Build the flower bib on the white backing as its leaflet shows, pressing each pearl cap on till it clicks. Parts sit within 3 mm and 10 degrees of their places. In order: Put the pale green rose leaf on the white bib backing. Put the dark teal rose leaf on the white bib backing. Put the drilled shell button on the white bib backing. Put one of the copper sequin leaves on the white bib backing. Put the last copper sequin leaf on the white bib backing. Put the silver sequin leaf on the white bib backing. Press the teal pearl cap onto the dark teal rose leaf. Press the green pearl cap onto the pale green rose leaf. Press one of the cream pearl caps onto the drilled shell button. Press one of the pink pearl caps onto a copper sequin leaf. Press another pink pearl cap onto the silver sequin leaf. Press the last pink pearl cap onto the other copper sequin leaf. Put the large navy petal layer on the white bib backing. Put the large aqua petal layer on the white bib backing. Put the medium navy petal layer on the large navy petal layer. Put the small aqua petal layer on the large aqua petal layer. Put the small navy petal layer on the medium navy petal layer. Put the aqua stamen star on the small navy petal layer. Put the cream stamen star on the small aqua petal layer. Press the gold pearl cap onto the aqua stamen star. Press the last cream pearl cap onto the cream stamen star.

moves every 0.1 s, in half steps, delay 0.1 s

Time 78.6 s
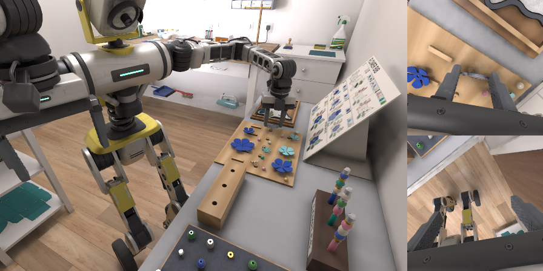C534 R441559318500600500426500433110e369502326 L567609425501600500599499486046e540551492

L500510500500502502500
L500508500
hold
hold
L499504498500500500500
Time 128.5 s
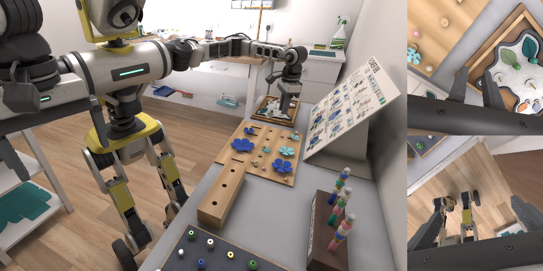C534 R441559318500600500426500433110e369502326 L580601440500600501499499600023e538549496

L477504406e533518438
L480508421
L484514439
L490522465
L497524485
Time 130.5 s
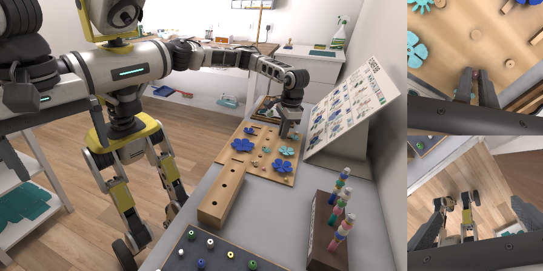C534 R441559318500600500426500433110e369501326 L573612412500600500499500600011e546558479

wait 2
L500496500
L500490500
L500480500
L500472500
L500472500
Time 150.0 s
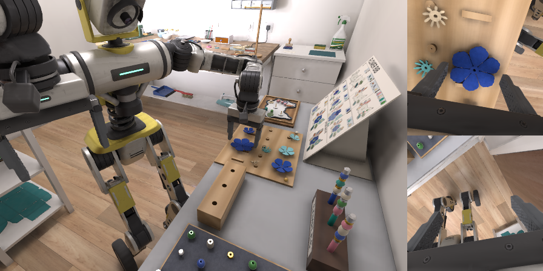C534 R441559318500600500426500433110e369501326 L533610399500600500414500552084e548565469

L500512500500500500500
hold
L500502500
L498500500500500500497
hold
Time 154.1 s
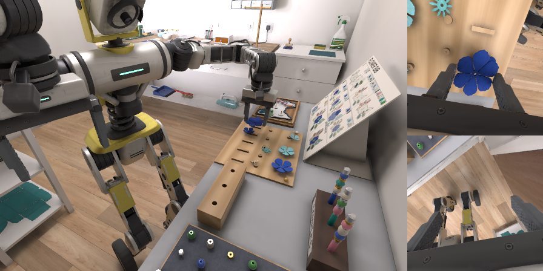C534 R441559318500600500426500433110e369502326 L548601421499600501413499550059e542554490

L558500584502498500497
L558500584502498500497
L558500584502498500497
L560500584502496500497
L560500584502496500497e477484521
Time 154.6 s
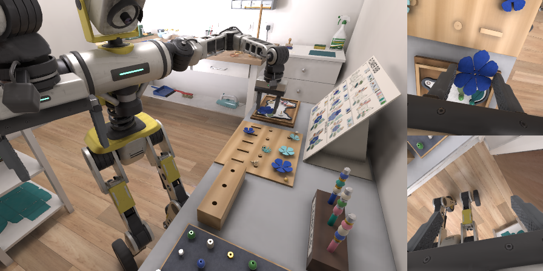C534 R441559318500600500426500433110e369502326 L565601444498600502412497548058e531543505

L558500584502498500497e482494516
L557500579502498500497e485492513
L554502576502498500497
L544506566502500500497
L535512551502500500497
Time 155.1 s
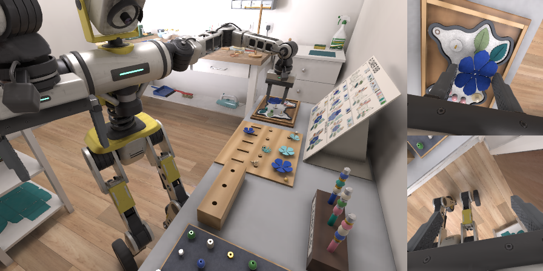C534 R441559318500600500426500433110e369502326 L581601466497600504411496546056e526540509

L523518532502498499497
L511522515500500498497
L503516505500500500497
L500506502500500500497
L500500500500500500497
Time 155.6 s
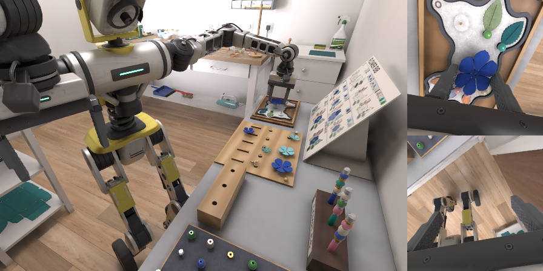C534 R441559318500600500426500433110e369502326 L585605473497600504411495545055e526540509

L500498500500500500497
hold
L500502498500498498497
L500502498500496498500
L499504498500498500497
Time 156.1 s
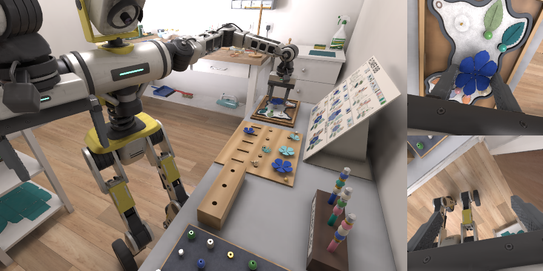C534 R441559318500600500426500433110e369502326 L585606473498600504411496545054e526539509

hold
L500504500500500500497
L500506500
L500506500500500500497
L500506500
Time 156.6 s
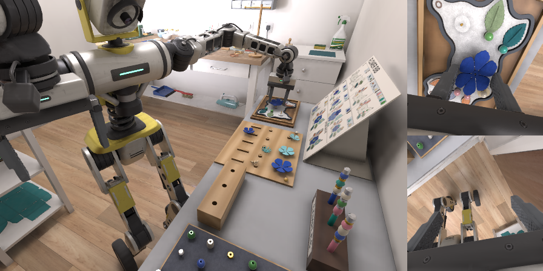C534 R441559318500600500426500433110e369502326 L585607472498600504410496544053e526539509

L500508500500500500497
L500512500
L500512500
L500510500500500500497
L500510500500500500497
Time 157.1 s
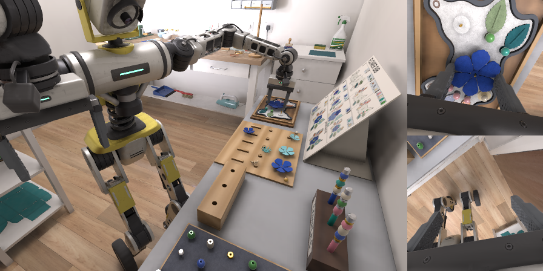C534 R441559318500600500426500433110e369502326 L585609472498600504410496544064e526540508

L500508500500500500497
L500506500500500500497
hold
L500500500500500500497
hold
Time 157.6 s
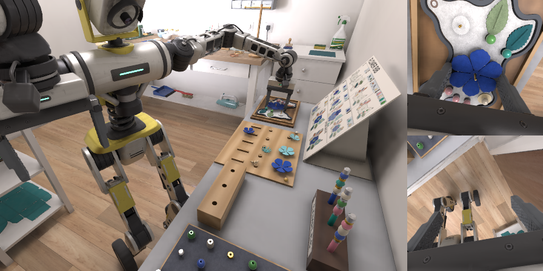C534 R441559318500600500426500433110e369502326 L585611472498600504410496544073e527540508

L500498500500500500505
hold
L500498500
L500482500500498500500
L499462496500496500497
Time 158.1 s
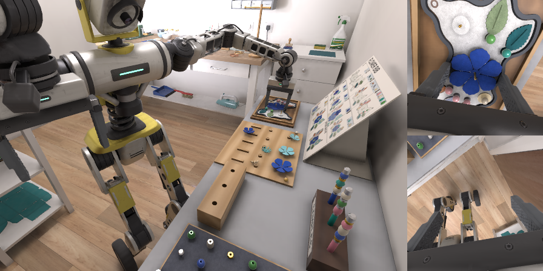C534 R441559318500600500426500433110e369502326 L585610472497600504410496544078e527540508

L495454468500490498500
L488458436500482498497
L484476412500476500500
L482492401498472500497
L481500399499468498500
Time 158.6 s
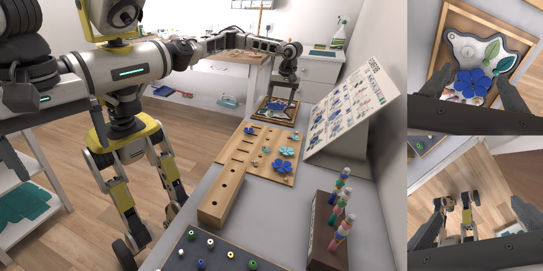C534 R441559318500600500426500433110e369502326 L582601460498600504405497532073e529542506

L481500399499466498497
L481500397499464498500
L481500397499462498497
L481502399498462500500e538532433
L481502399498464500497
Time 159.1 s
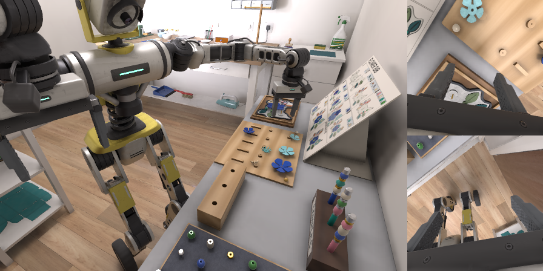C534 R441559318500600500426500433110e369501326 L576601429499600502400499496064e540553492

L481500399499466498500
L481500399499466498500
L482500401498468500500
L483502408498472500500
L484506420498480500500
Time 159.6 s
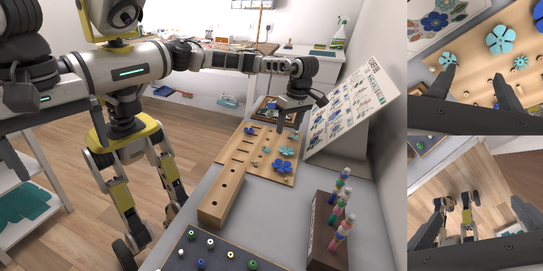C534 R441559318500600500426500433110e369502326 L571601401500600501406500465061e549560470

L487512435498486500500
L493518459500490500500
L496522481
L499516496
L500506500
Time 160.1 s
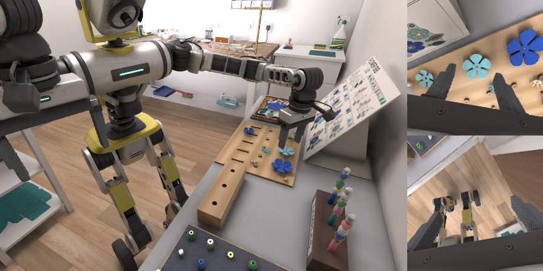C534 R441559318500600500426500433110e369502326 L569605388500600501410500456061e550563457

hold
hold
L498510500499498498500
L498522500
L498526500500500500500
L500524500
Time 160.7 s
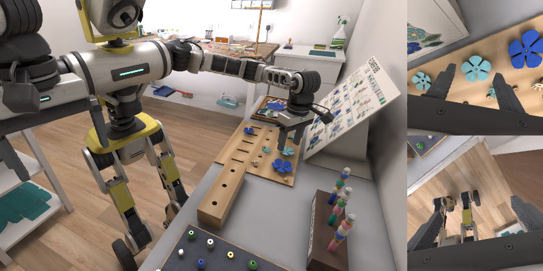C534 R441559318500600500426500433110e369502326 L569607388501600500411501455061e550565457

L500518500
L500510500
L500504500
L500502500
L500500500500500500497
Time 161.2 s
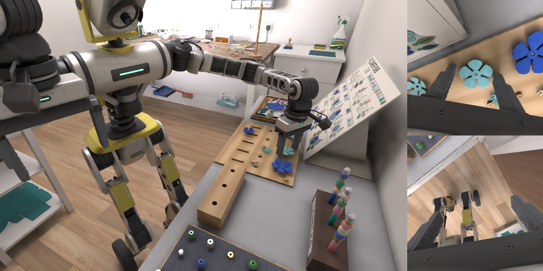C534 R441559318500600500426500433110e369502326 L568611388500600500411500455061e549566457

L500500500
L500500500500500500497
hold
L500500500500500500497
hold
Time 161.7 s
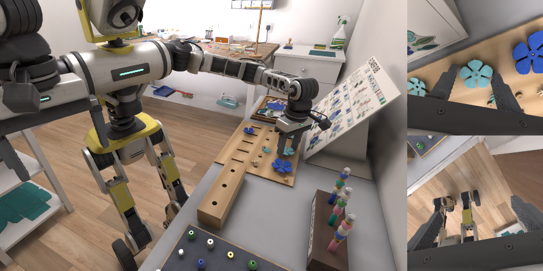C534 R441559318500600500426500433110e369502326 L568612388500600500411500455055e549566457

L500500500500500500497
hold
L500500500500500500497
hold
L500500500500500500497
L500500500500500500497
L500500500500500500497
L500496500500500500497
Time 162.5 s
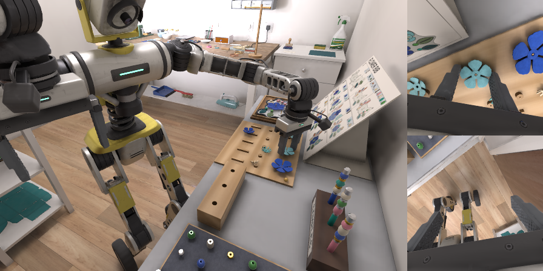C534 R441559318500600500426500433110e369502326 L568612388500600500411500455047e549566457

L500490500500500500497
L500478500500500500497
L500472500500500500497
L500472500500500500497
L500480502500500500497
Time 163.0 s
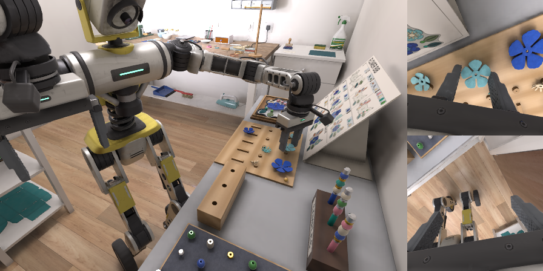C534 R441559318500600500426500433110e369502326 L568607388500600500411500455044e550565457

L500490500500500500497
L500496500500500500497
L500498500500500500497
L500500500500500500497
L501498502500500500497
L504488517500500500497
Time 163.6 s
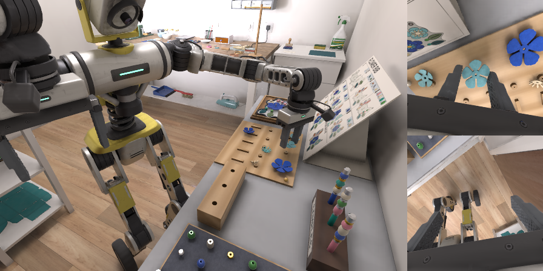C534 R441559318500600500426500433110e369502326 L568604389501600500411500455041e550564457

L510476537500500500497
L517480566500500500497
L522492589500500500497
L524500598500500500497
L524500600500502502497
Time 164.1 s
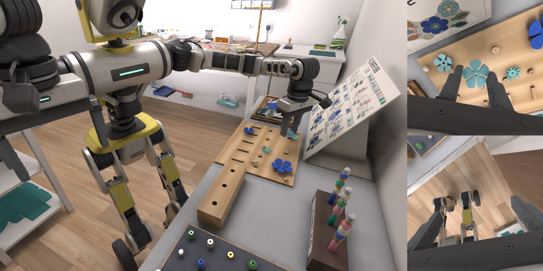C534 R441559318500600500426500433110e369502326 L572601402501600500411501455039e549560469

L526500601500502502497
L526500601500500500497
L526500599500500500497
L526500599500500500497
L525500596502500500497
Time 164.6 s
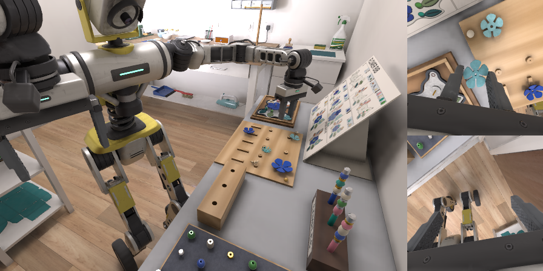C534 R441559318500600500426500433110e369502326 L579601430500600499410500456037e541553491

L522502591502500500497
L519510576500500500497
L515516559500500500497
L510522535500500500497
L505524514500500500497
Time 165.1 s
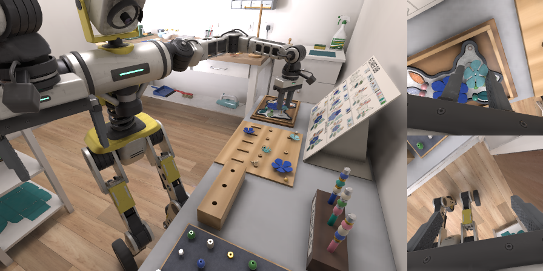C534 R441559318500600500426500433110e369502326 L585603453500600500410500456035e532545503

L501516504500500500497
L500504500500500500497
L500500500500500500497
L500500498500500500497
L500500500500500500497
hold
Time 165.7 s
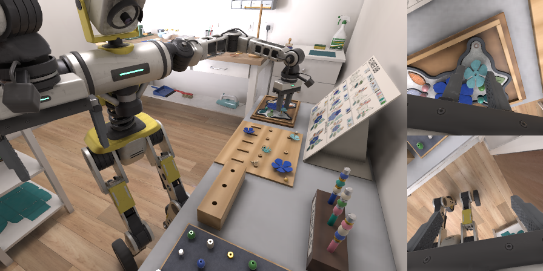C534 R441559318500600500426500433110e369502326 L585606455500600499410500456034e532544503

L498500500500500500497
L499502498
L500504500500500500497
L500504500
L500504500500500500497
L500504500
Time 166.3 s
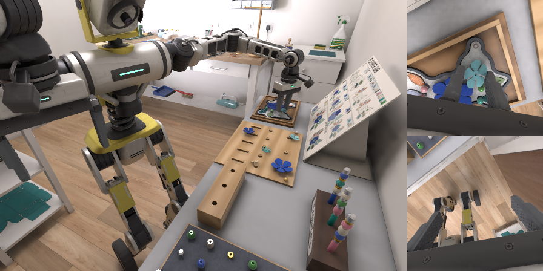C534 R441559318500600500426500433110e369502326 L585607455500600499410500456033e532544503

L500506500500500500497
L500506500
L500506500500500500497
L500510500
L500512500502500500497
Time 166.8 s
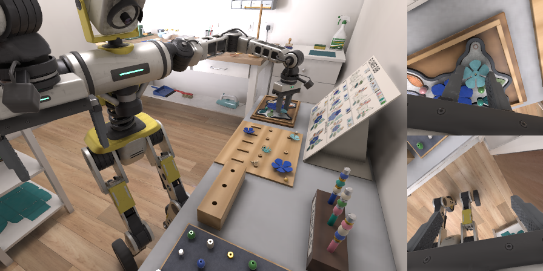C534 R441559318500600500426500433110e369502326 L585608454500600499410500456036e532544503

L500510500
L500510500500500500497
L500508500
L500506500500500500497
hold
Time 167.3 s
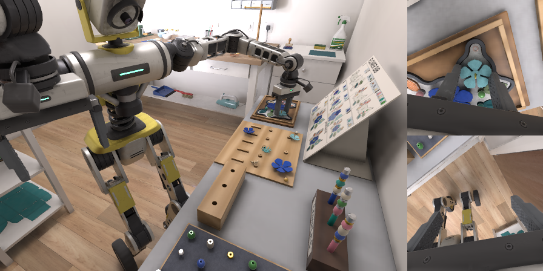C534 R441559318500600500426500433110e369502326 L585611454500600500410500456046e532545503

L500500500500500500497
hold
hold
L500500500500500500510
L500500500500500500505
L500488500
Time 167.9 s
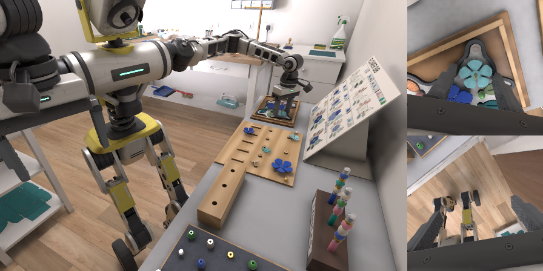C534 R441559318500600500426500433110e369502326 L585611454500600500410500456058e533545503

L498466500
L492454480500500500517
L484454447
L476468418
L470486402
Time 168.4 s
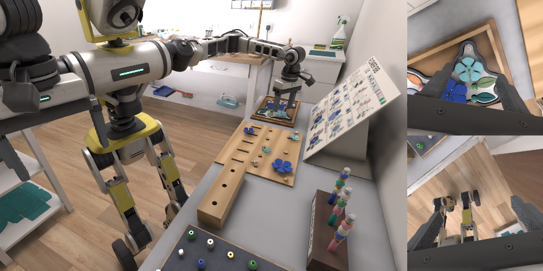C534 R441559318500600500426500433110e369502326 L583602449500600500410500456071e534546502

L469498398
L469500398e537532439
L469500398
L469500398
L467502398500498500500
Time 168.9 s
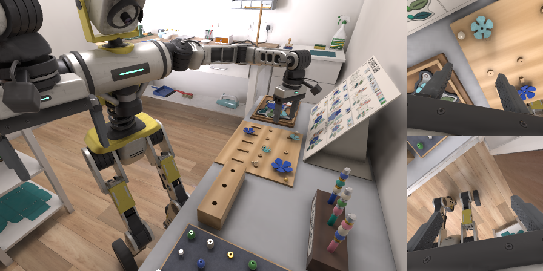C534 R441559318500600500426500433110e369501326 L575600421500600500410500456071e544555486

L469500398
L469500398
L469500398
L468500400
L470500402e504496415
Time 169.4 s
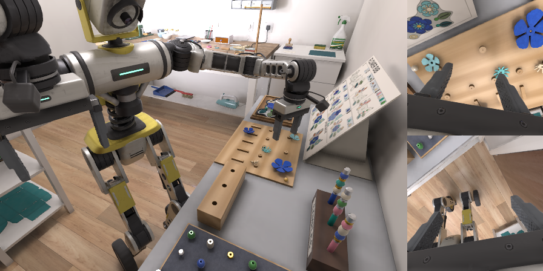C534 R441559318500600500426500433110e369501326 L566601393500600500411500455071e550562461

L472504411e499490424
L476506427e495496435
L484512447e493504453
L491518469e495504476
L497518487e497506493
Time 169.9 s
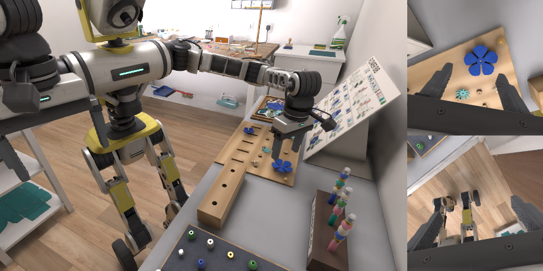C534 R441559318500600500426500433110e369501326 L559602371500600500411500455071e549562441

hold
L500502500
hold
hold
L500512500
L500524500
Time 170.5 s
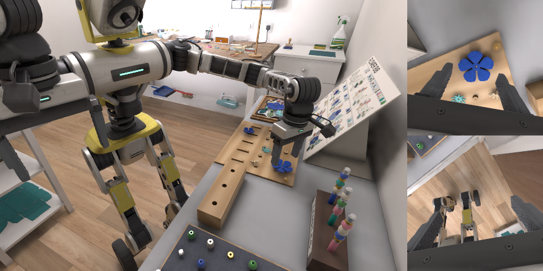C534 R441559318500600500426500433110e369502326 L558604369500600500411500455071e549563440

L500528500
L500524502500500498500
L500518500
L500512500
hold
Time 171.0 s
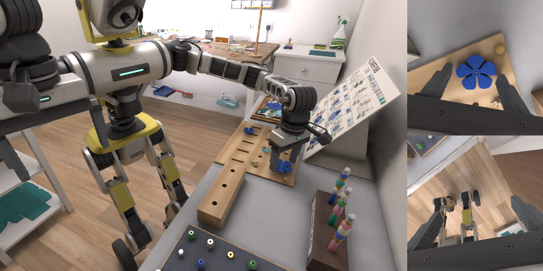C534 R441559318500600500426500433110e369502326 L558611369501600500411501455071e548565440

hold
L500500500498500500497
hold
L500500500500500500497
hold
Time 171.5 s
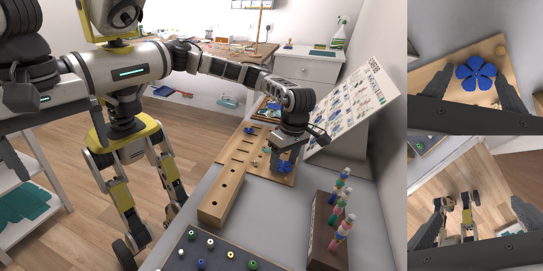C534 R441559318500600500426500433110e369502326 L558611369501600499410500455068e548565441

L500500500500500500497
hold
L500500500500500500497
hold
L500500500500500500497
hold
L500500500500500500497
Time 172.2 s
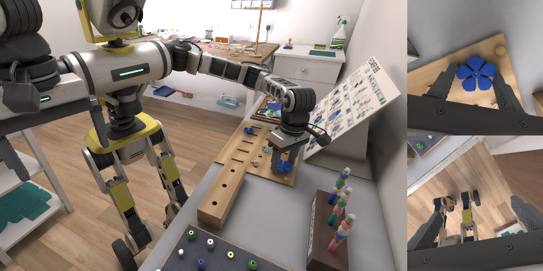C534 R441559318500600500426500433110e369502326 L558611369501600500410501455058e548565441

L500500500500500500497
L500500500500500500497
L500496500500500500497
L500490500500500500497
L500478500500500500497
L500472500500500500497
L500474500500500500497
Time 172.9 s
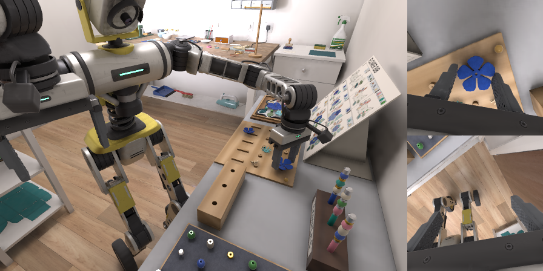C534 R441559318500600500426500433110e369502326 L558608369501600500410501455055e549564440

L500480500500500500497
L500488500500500500497
L500496500500500500497
L500500500500500500497
L500500500500500500497
L501498502500500500497
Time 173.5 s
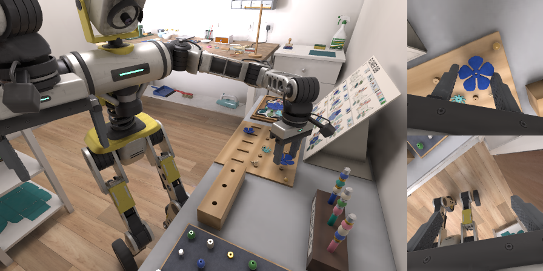C534 R441559318500600500426500433110e369502326 L558604369501600500410501455052e549563440

L504486519500498500497
L509476541500496500497
L519482568500494502497
L524494590501492502497
L526500601502492500497
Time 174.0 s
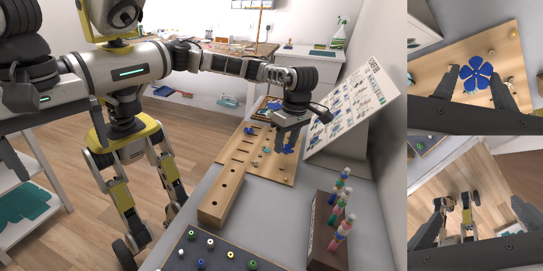C534 R441559318500600500426500433110e369502326 L561601381500600499412500452049e550561448

L525500603500492500497
L525500603500490500497
L527500603502488500497
L527500603501488502497
L525500603500490502497
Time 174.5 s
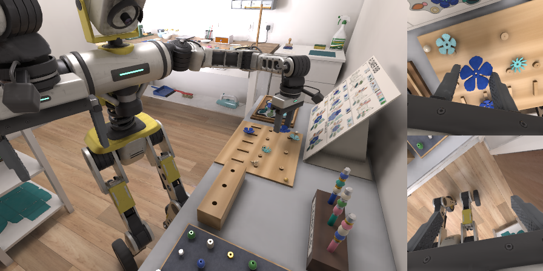C534 R441559318500600500426500433110e369502326 L569601409500600500417500444047e548558475

L525500603500490500497
L526498601500488500497
L526500601500488500497
L527500603502488500497
L527500603502490500497
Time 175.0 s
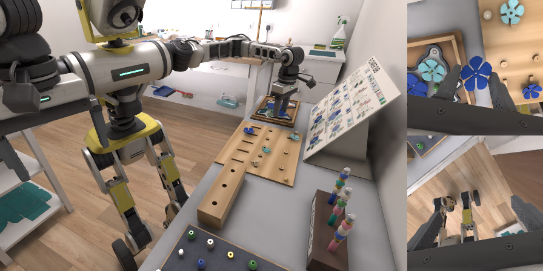C534 R441559318500600500426500433110e369502326 L576601438500600500424500435045e537549497

L526500601500490500497
L524500598500490500497
L523502594500492500497
L522506581500494500497
L518508564502496500497
